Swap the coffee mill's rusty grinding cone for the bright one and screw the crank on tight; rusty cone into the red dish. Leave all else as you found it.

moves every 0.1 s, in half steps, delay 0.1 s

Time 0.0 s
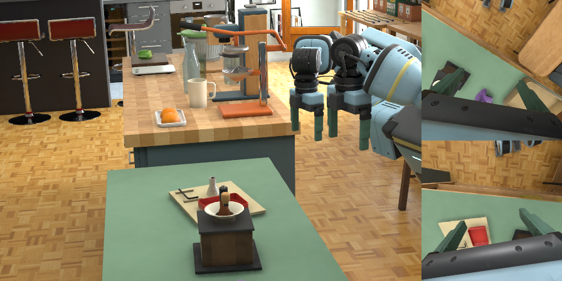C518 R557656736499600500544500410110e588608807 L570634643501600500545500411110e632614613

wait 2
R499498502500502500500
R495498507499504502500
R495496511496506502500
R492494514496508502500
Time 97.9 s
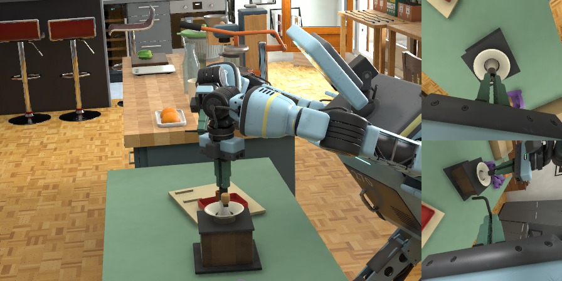C518 R480647723484551416490414450004e520644836 L495668667500600501570500428009e567627642

L500500500499620502500
L500500500500620500500e496508499
L500500500500618500500
L500500500499618502500
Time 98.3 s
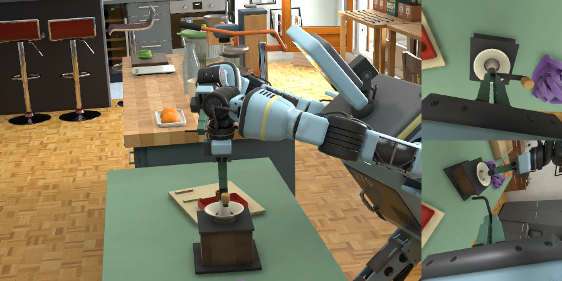C518 R480647723484551416490414450004e520643836 L495668667501600500476500403009e566630641

L500500500499618502500e496506499
L500500500500618500500
L500500500499620502500
L500500500499620502500e498504499
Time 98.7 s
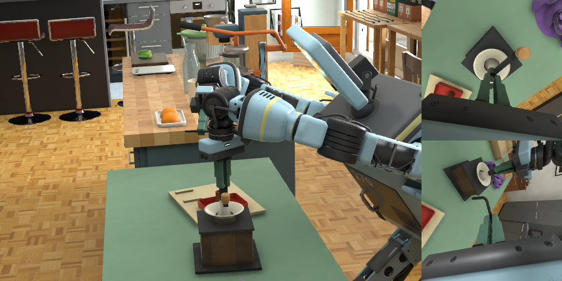C518 R480647723484551416490414450004e520644836 L495668667500600500415501448009e566632641

L500500500499618502500
L500500500499618502500
L500500500500618500500e497504500
L500500500500618500500
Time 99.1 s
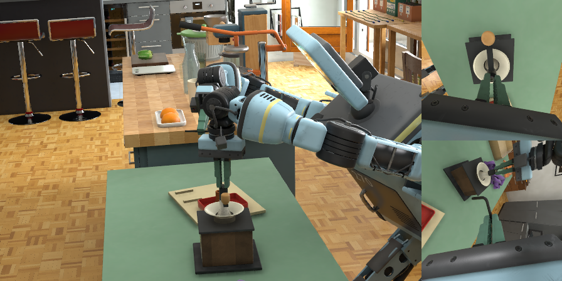C518 R480647723484551416490414450004e519644836 L495668667500600500406500534009e565634640

L500500500499620502500
L500500500499620502500e500504497
L500500500499618502500
L500500500500612500500
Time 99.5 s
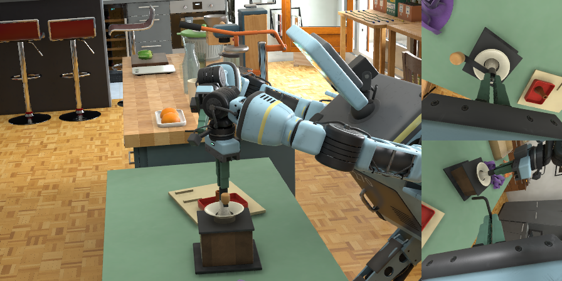C518 R480647723484551416490414450004e520644836 L495668667500600500469500595009e565635640

L500500500500574500500
L500500500500528500510
L500500500500506500509
hold
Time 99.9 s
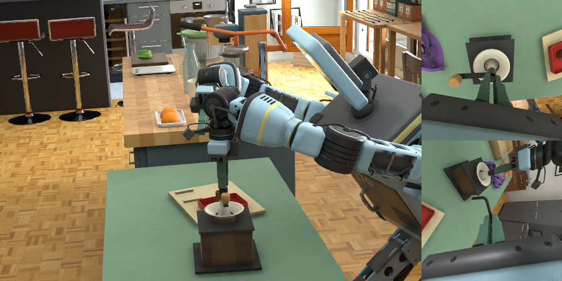C518 R480647723484551416490414450004e520644836 L495668667500600500523500597011e564636640

hold
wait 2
L500500500500450500512e502492501
L500500500500400500500
L500498500500382500500
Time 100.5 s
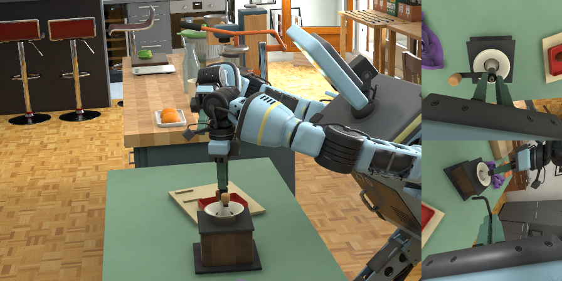C518 R480647723484551416490414450004e520644836 L495668667500600500509500600020e564635640

L500500500500382500500e503490502
L500500500501382498500
L500498500501380498500
L500500500500380500500e502494501
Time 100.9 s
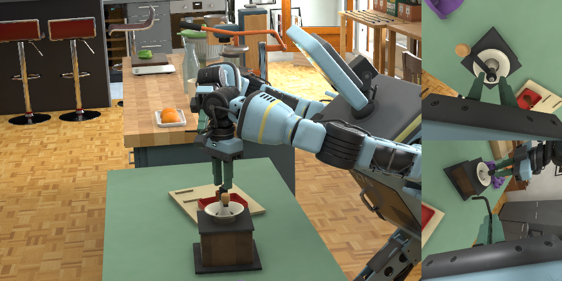C518 R480647723484551416490414450004e519644836 L495668667500600500428500570030e565634640

L500502500500382500500
L500500500500382500500e506488502
L500500500501382498500
L502498501501382498500
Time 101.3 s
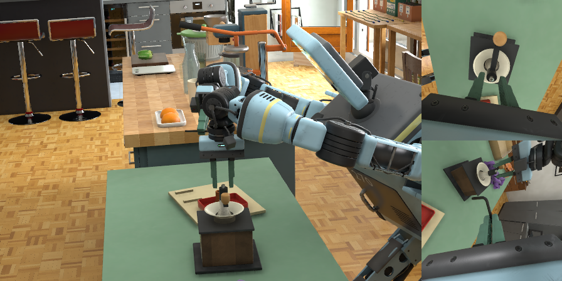C518 R480647723484551416490414450004e520644836 L495668667500600500401500487030e565632641

L500502500500382500500e504490501
L500500500500380500500
L500498500500380500500
L500500500501382498500e505490503
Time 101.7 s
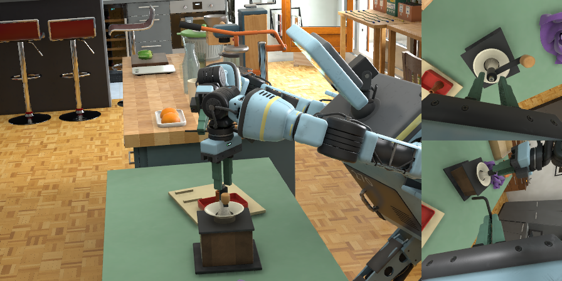C518 R480647723484551416490414450004e520643836 L495668667500600500448500415030e566630641

L500500500500382500500
L500500500500382500500
L500500500502382501500e504488501
L500500500502382501500
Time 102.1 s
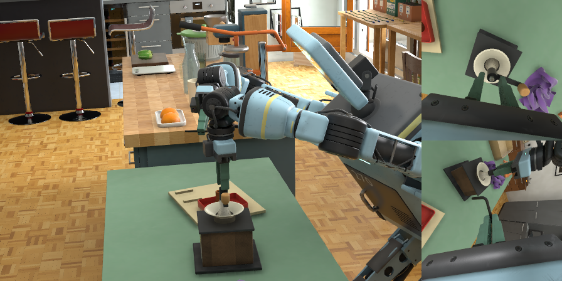C518 R480647723484551416490414450004e520643836 L495668667500600500534500406030e567629642

L500500500500382500500
L500500500501382498500e504490505
L500500500501380498500
L500500500500380500500e505484506
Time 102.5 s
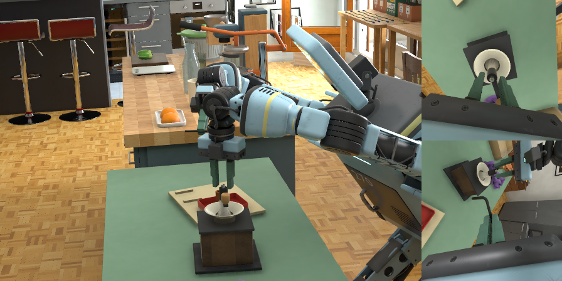C518 R480647723484551416490414450004e520644836 L495668667500600500595500468030e568626642

L500500500500382500500
L502498501500382500500e507484507
L500502500500390500470
L500500500500432500500
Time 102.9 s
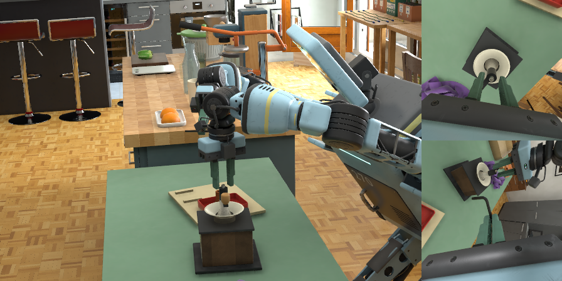C518 R480647723484551416490414450004e520644836 L495668667500600500578500563030e569622644

L500500500500476500500
hold
L500500500500500500500
hold
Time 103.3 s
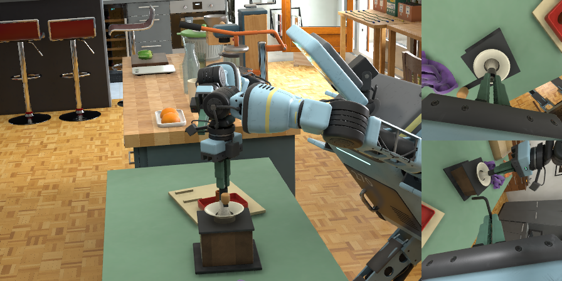C518 R480647723484551416490414450004e520644836 L495668667500600500564500577009e569622644

L500500500500508500500
L500500500500550500500e500502497
L500500500500596500500
L500500500500614500500
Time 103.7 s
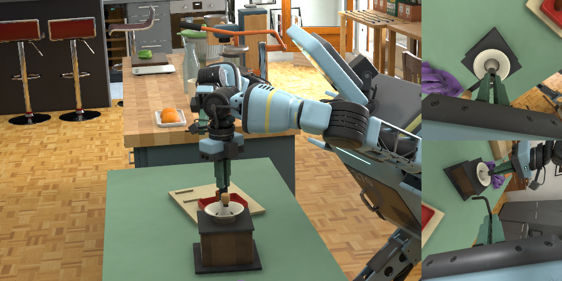C518 R480647723484551416490414450004e520643836 L495668667500600500581500558009e569623644

L500500500500618500500e497514493
L500500500500618500500
L500500500500618500500e498510496
L500500500500618500500
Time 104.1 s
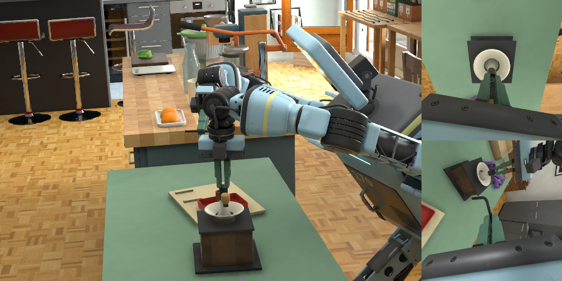C518 R480647723484551416490414450004e520644836 L495668667500600500596500473009e568626643

L500500500500618500500
L500500500500620500500e498510496
L500500500502620501500
L500500500499618502500
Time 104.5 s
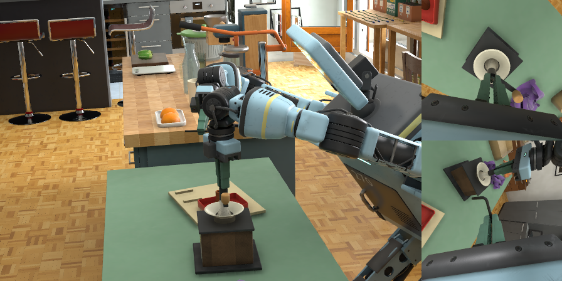C518 R480647723484551416490414450004e520643836 L495668667501600500539500408009e567628642

L500500500499618502500e496504499
L499500502500618500500
L499500502500618500500
L499500502500620500500e497508500
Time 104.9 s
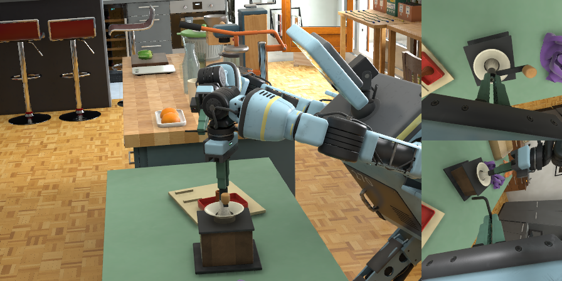C518 R481647723484551416490414450004e520643836 L495668667500600500453500412009e566630641

R500500500 L500500500500620500500
L500500500499618502500
L499500502499618502500e500506497
L499500502500620500500
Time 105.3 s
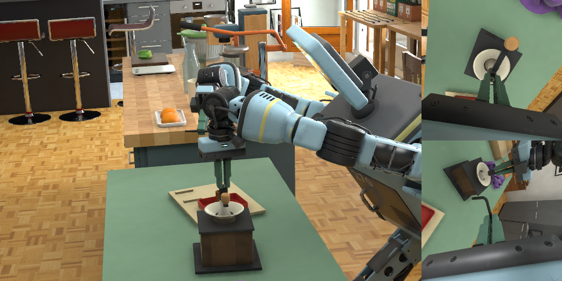C518 R480647723484551416490414450004e520644836 L495668667500600500402500482009e565633641

L499500502500620500500
L500500500500618500500e498504499
L500500500500618500500
L500500500499618502500
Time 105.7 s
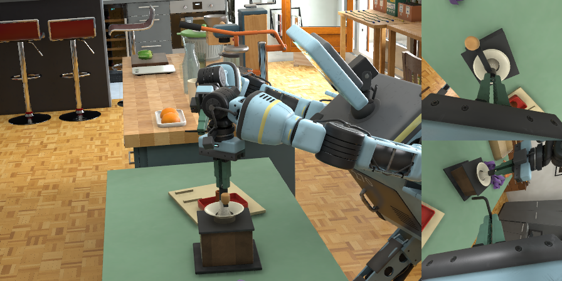C518 R480647723484551416490414450004e520644836 L495668667500600500425501566009e565634640

L500500500499618502500e501504496
L500500500500618500500
L500500500500610500500
L500500500500570500500
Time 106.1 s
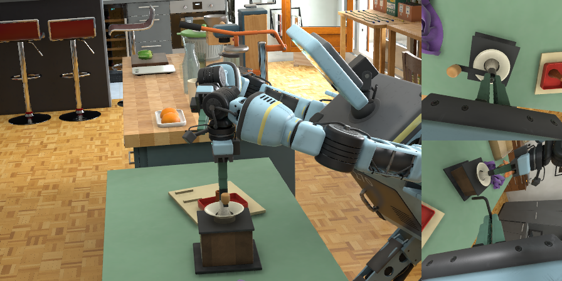C518 R480647723484551416490414450004e520643836 L495668667500600500503500600009e564635640

L500500500500526500510
L500500500500504500509
hold
hold
hold
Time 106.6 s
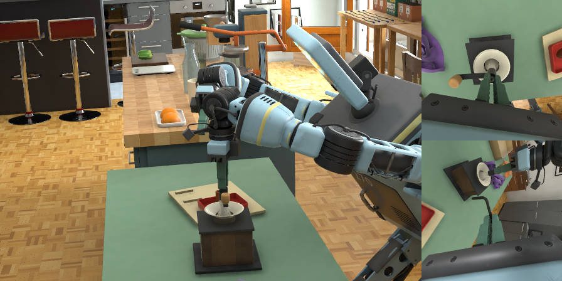C518 R480647723484551416490414450004e520643836 L495668667500600500524500597009e564636640

hold
hold
hold
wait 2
L500500500500450500512e504490501
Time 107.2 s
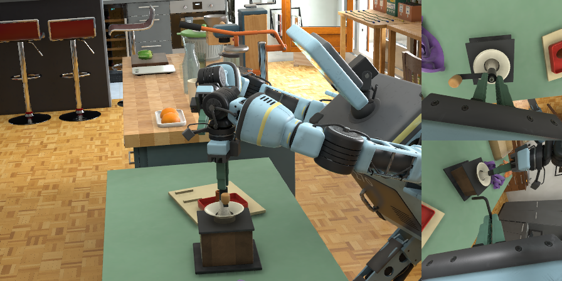C518 R480647723484551416490414450004e520643836 L495668667500600500524500597018e564636640

L500500500500400500500
L500498500500384500500
L500498500501382498500e502492504
L500500500501380498500
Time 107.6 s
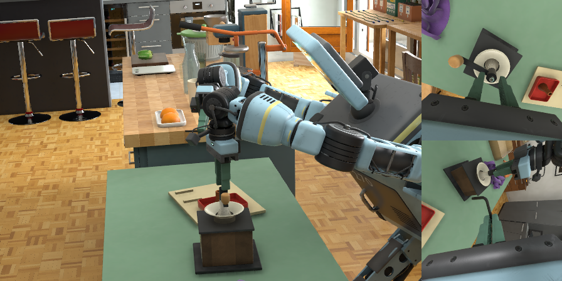C518 R480647723484551416490414450004e520644836 L495668667500600499456500590030e564635640

L502500501500382500500
L502502501500382500500e503492500
L500500500500382500500
L500500500500382500500
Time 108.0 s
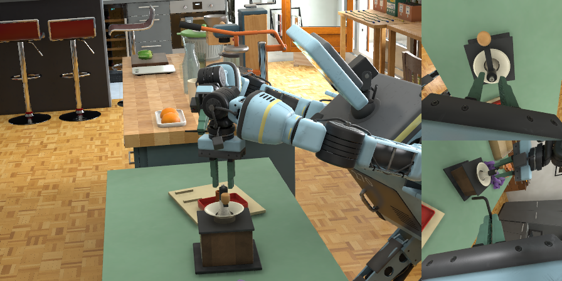C518 R480647723484551416490414450004e520644836 L495668667500600500402500521030e565633640

L500500500500382500500e503490502
L500500500500380500500
L500498500502380501500
L500502500503382500500e506492499
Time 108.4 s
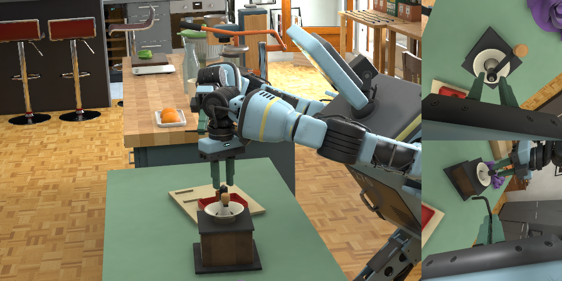C518 R481647723484551416490414450004e520643836 L495668667500600499430500428030e566631641

L500500500501382498500
L500498500500382500500
L500500500500382500500e506488502
L500502500501382498500
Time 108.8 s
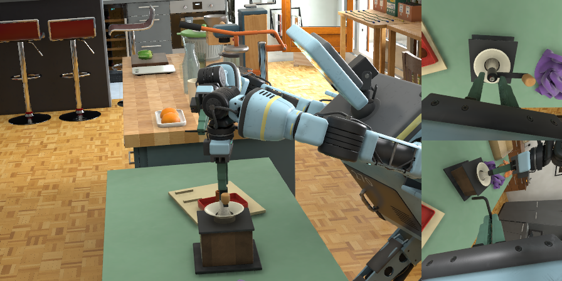C518 R480647723484551416490414450004e520643836 L495668667500600500500500400030e566630641

L499500502501382498500
L500500500500382500500e506488502
L500500500500380500500
L500498500502380501500e506486502
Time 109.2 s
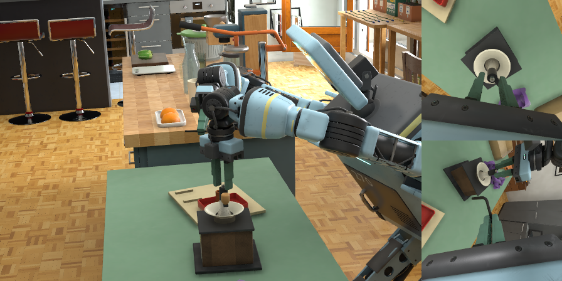C518 R480647723484551416490414450004e520644836 L495668667500600500578500438030e567628642

L500500500500382500500
L500500500500382500500e507486505
L500500500500382500500
L500498500500382500500e506484509
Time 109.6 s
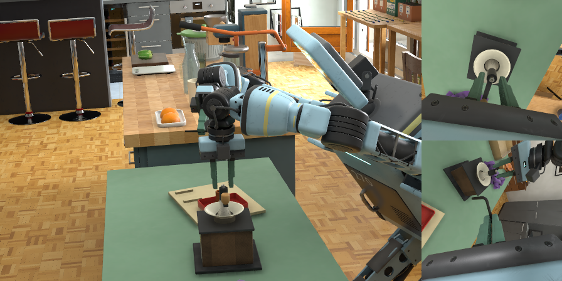C518 R480647723484551416490414450004e520643836 L495668667500600500597500523030e568625643

L500500500503390500470
L500500500502430501500
hold
hold
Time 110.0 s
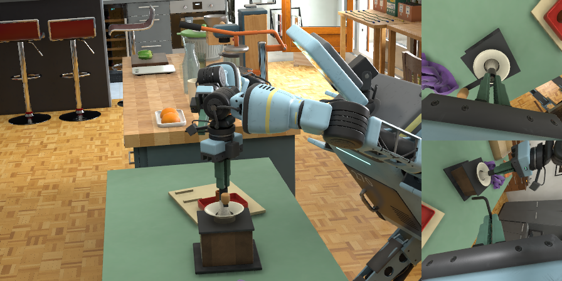C518 R480647723484551416490414450004e520644836 L495668667499600500564500576009e569622644

L500500500500508500500
L500500500500550500500
L500500500500594500500e495508497
L500500500500614500500
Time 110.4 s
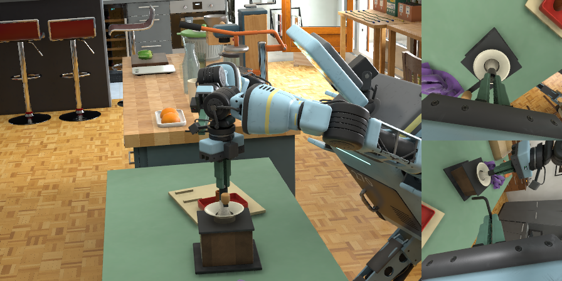C518 R481647723484551416490414450004e520643836 L495668667500600500588500548009e569624643

L500500500500618500500
L500500500499618502500e496510495
L500500500499618502500
L500500500499620502500
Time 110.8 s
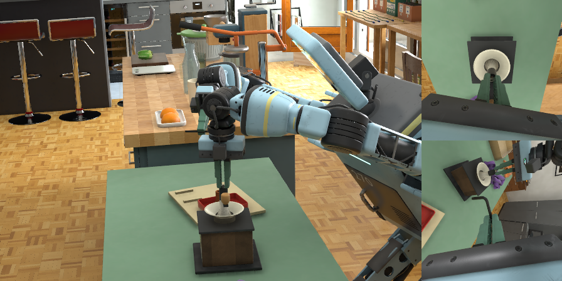C518 R480647723484551416490414450004e520643836 L495668667500600500596500473009e568626642

L500500500500620500500e494510498
L500500500500618500500
L498500499499618502500
L498500499499618502500e496508499
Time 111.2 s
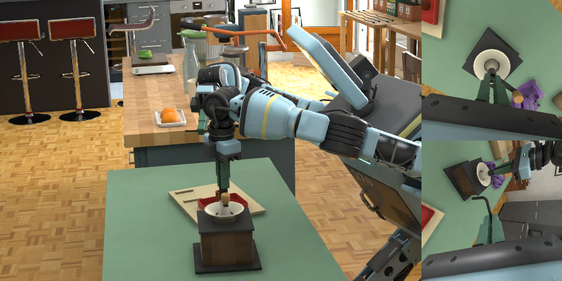C518 R481647723484551416490414450004e520643836 L495668667500600500528500404009e567629641

L500500500500618500500
L499500502500620500500
L499500502499620502500e496506499
L499500502499618502500
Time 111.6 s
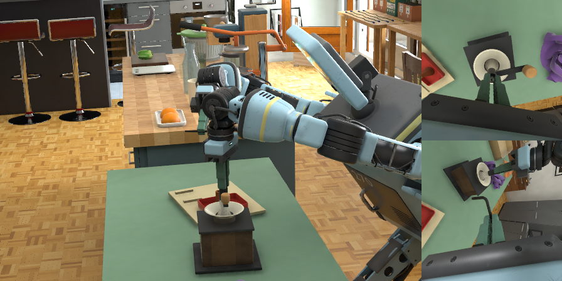C518 R480647723484551416490414450004e519644836 L495668667501600500452501412009e566631641

L499500502499618502500
L499500502500620500500e497506500
L499500502500620500500
L499500502500618500500
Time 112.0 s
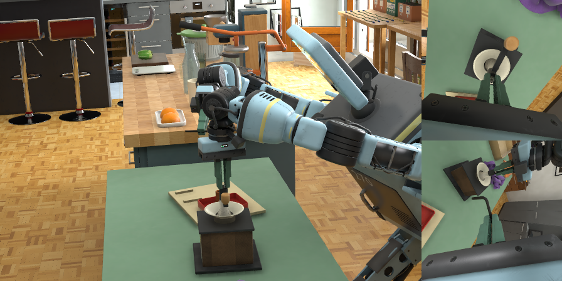C518 R481647723484551416490414450004e520643836 L495668667500600500401500483009e565632641

L499500502500618500500e500504500
L499500502500618500500
L500500500499620502500
L500500500500620503500e497508493
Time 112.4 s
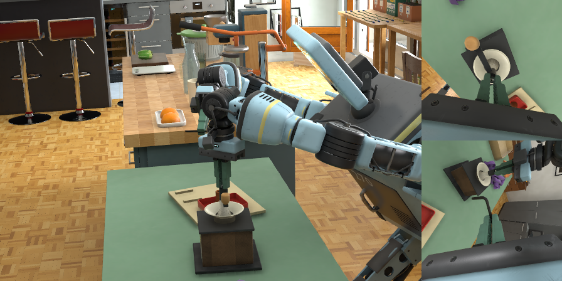C518 R481647723484551416490414450004e520644836 L495668667500600499425501566009e565634641

L500500500500618500500
L500500500500618500500e501502498
L500500500500610500500
L500500500500568500500
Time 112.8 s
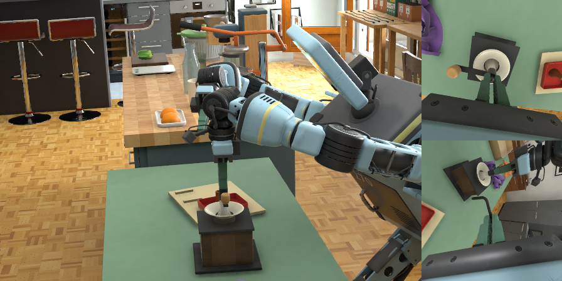C518 R480647723484551416490414450004e520643836 L495668667500600500504500600009e564635640

L500500500500524500510
L500500500500504500509
hold
hold
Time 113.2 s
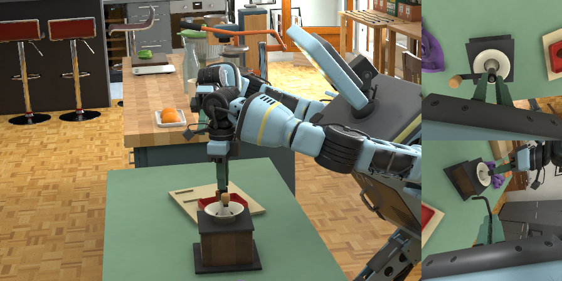C518 R480647723484551416490414450004e520643836 L495668667500600500524500597018e564636640

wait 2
L500500500500452500512
L500500500500406500500e502494501
L500500500500388500500
L500500500500386500500
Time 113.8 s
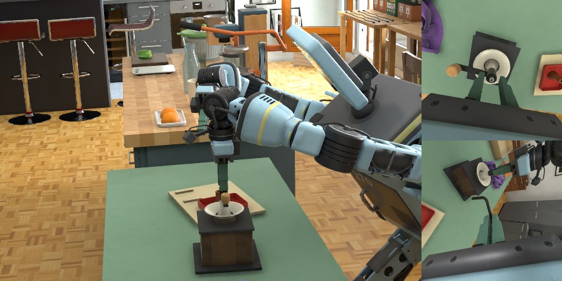C518 R480647723484551416490414450004e520644836 L495668667500600500469500595030e564635640

L500500500500388500500e504492501
L500500500501388498500
L502498501501386498500
L502500501500386500500e504490501
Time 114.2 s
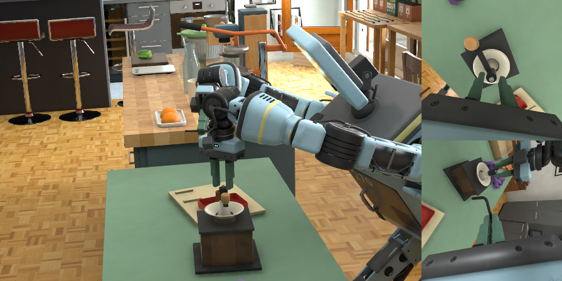C518 R481647723484551416490414450004e520643836 L495668667500600500413500548030e565634640

L500500500500386500500
L500500500500386500500
L500500500500388500500e504492501
L500500500500388500500
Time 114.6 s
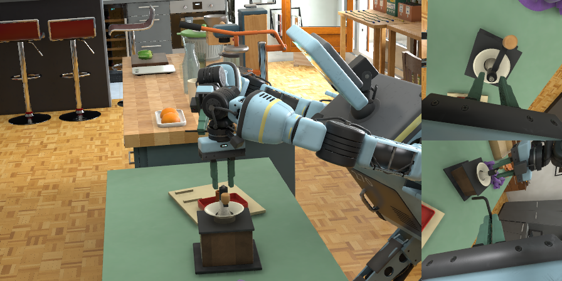C518 R481647723484551416490414450004e520644836 L495669667500600499406500465030e565633641

L500498500502386501500e503492500
L500502500503386500500
L500500500501388498500e505490503
L500500500501388498500
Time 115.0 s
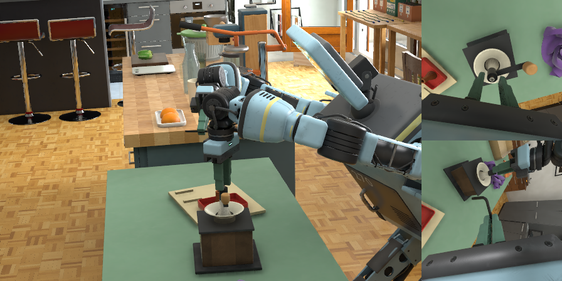C518 R481647723484551416490414450004e519644836 L495669667500600500465500406030e566631641

L502498501500386500500e506486502
L500502500500386500500
L500500500500386500500
L500500500501386498500e504488505
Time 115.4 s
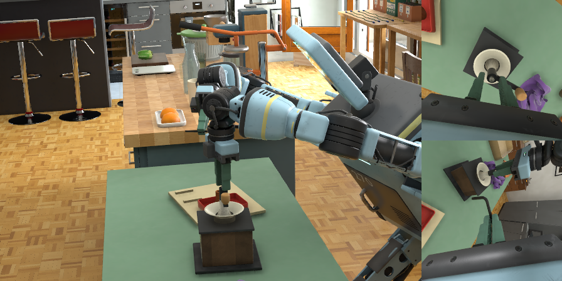C518 R481647723484551416490414450004e519644836 L495669667500600500548500412030e567629641

L500500500500388500500
L500500500500396500470
L500500500502434501500
L500500500502476501500
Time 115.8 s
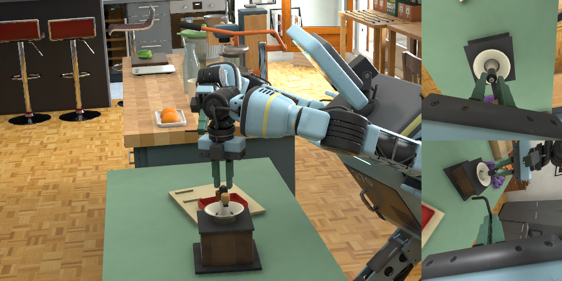C518 R481647723484551416490414450004e520644836 L495668667500600500596500471015e567627642

L500500500500496500500
L500500500500508500500
L500500500500548500500e499500502
L500500500500590500500
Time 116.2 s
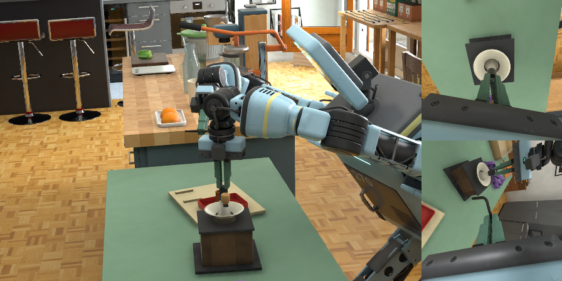C518 R480647723484551416490414450004e520644836 L495668667500600500595500469009e568627642

L500500500500610500500
L500500500500614500500e497508498
L500500500499614502500
L498500499499612502500
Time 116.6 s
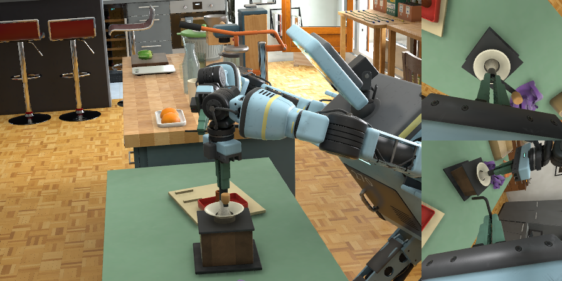C518 R481647723484551416490414450004e520643836 L495669667500600500543500410009e567628641

L498500499500612500500e494510501
L499500502500614500500
L499500502499614502500
L499498502499614502500e498506499
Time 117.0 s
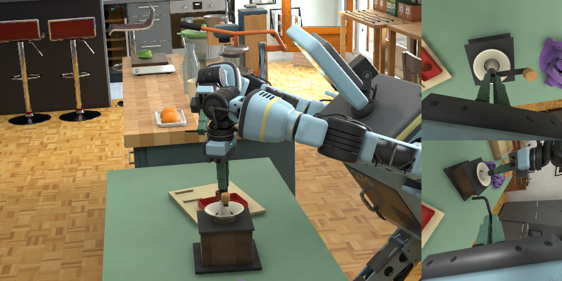C518 R481647723484551416490414450004e520644836 L495669667501600500450500413009e566632641

L499498502500614500500
L499498502500614500500e500504500
L499498502500614500500
L499498502499612502500
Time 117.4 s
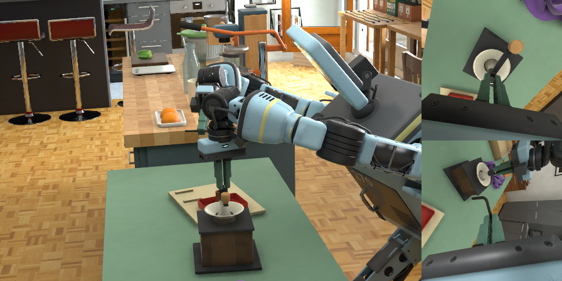C518 R480647723484551416490414450004e520643836 L495669667501600500404501471009e565632641

L499498502500612503500e498506496
L499498502502614501500
L500498500500614500500e498506499
L500498500500614500500
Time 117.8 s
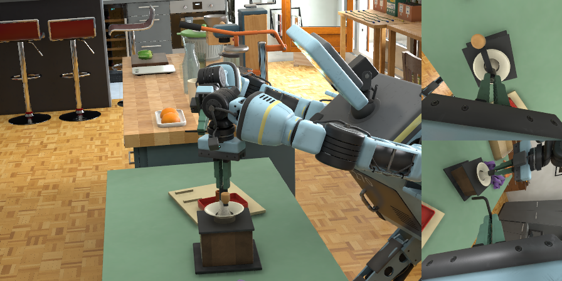C518 R480647723484551416490414450004e520644836 L495669667500600500415500553009e565634640

L500498500499614502500e500504497
L500500500499614502500
L500500500500614500500e500502500
L500500500500606500500
